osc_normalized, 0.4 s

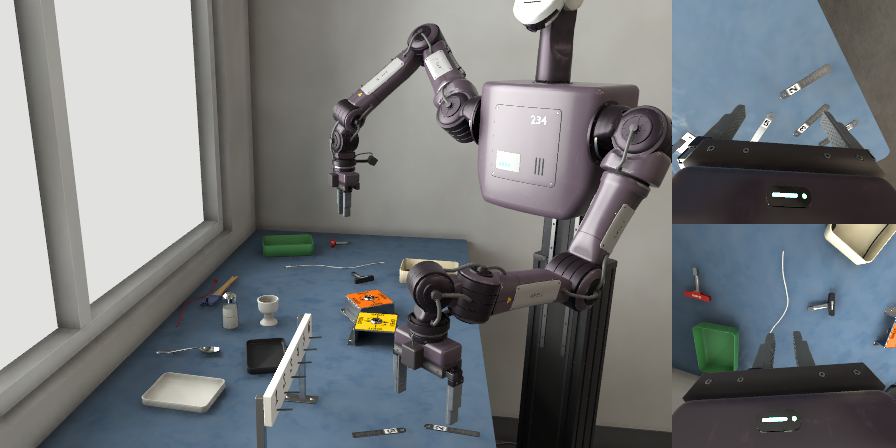R 155 -582 177, 0 0 -100, 24 97 0, 26. L 548 138 59, 0 0 -100, 0 100 0, 110. Base. Camera 1230 774 634, -59 -76 -28, -79 61 0

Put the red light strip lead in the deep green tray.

[0.000, 0.000, 0.000, 0.000, 0.000, 0.000, 0.53, 0.000, 0.000, 0.000, 0.000, 0.000, 0.000, -1.00, 0.031, -0.523, 0.145]
